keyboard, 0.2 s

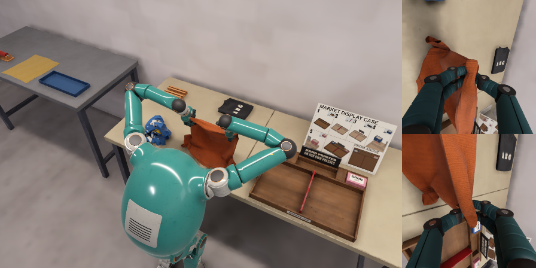R 171 1150 1140, 27 84 47, 40 -54 74, 1, tips 0 -9 144, 12 10 146, -12 9 146. L -60 1151 1262, 26 84 47, 42 -54 73, 3, tips 0 11 144, 12 -9 145, -12 -9 145. Base. Camera 2176, -1 71 71, 100 1 0

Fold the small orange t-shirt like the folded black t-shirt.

R> d7 f16 w13 k1 x1 L> d7 f15 w13 k1 x3
